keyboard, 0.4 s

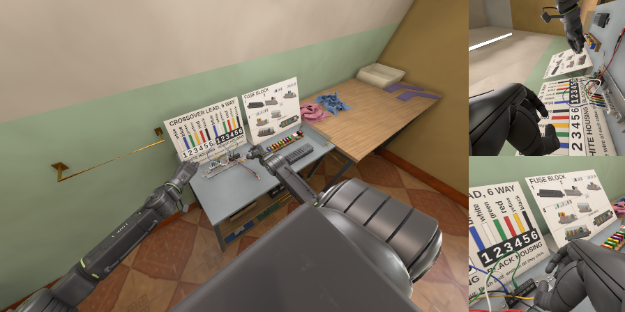R 67 591 511, -71 64 31, 39 -1 92, 6, tips 14 26 91, 15 52 92, 6 37 63, -8 34 56, -18 33 50. L -177 527 373, -16 63 76, -66 50 -56, 6, tips 15 -26 90, 15 -53 92, 5 -37 62, -8 -34 56, -18 -33 49. Base. Head -34 50. Camera 700, 0 77 64, 100 0 0

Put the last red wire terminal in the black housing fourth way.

R> d27 f6 s45 k5 e12 l19
